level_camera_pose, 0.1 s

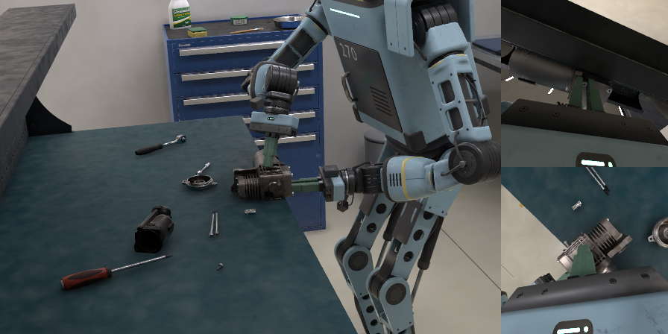R 12 607 1688, -21 90 -39, -90 -2 43, 0. L 75 685 1720, -100 0 -8, 8 12 -99, 9. Base. Camera 697, -2 34 94, 100 5 0
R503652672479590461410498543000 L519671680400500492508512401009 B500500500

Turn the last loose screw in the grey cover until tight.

R503654672480591463410498543000 L519672680400501492507463407000
